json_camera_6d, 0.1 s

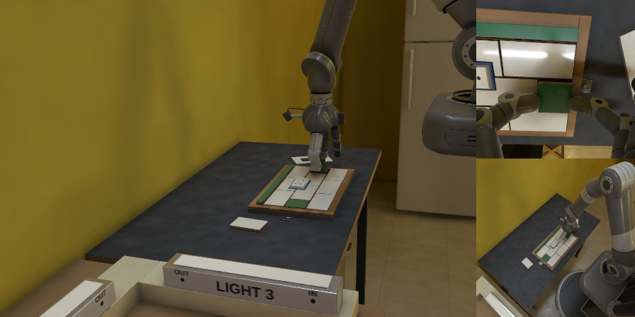R 227 18 1387, 4 95 31, 35 -30 89, 39, tips 0 -33 158, 30 111 167, 0 29 161, -30 110 167. Base. Camera 462, -5 -96 -29
{"arm": {"position": [0.227, 0.018, 1.387], "rotation": [-0.936, -0.078, 0.344, 0.351, -0.304, 0.886], "gripper": 0.039, "thumb": [0.000, -0.033, 0.158], "index": [0.030, 0.111, 0.167], "middle": [0.000, 0.029, 0.161], "ring": [-0.030, 0.110, 0.167]}, "base": [0.000, 0.000, 0.000]}

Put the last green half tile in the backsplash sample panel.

{"arm": {"position": [0.227, 0.024, 1.388], "rotation": [-0.938, -0.077, 0.338, 0.345, -0.305, 0.888], "gripper": 0.024, "thumb": [0.000, -0.031, 0.157], "index": [0.030, 0.111, 0.167], "middle": [0.000, 0.025, 0.159], "ring": [-0.030, 0.110, 0.167]}, "base": [0.000, 0.000, 0.000]}
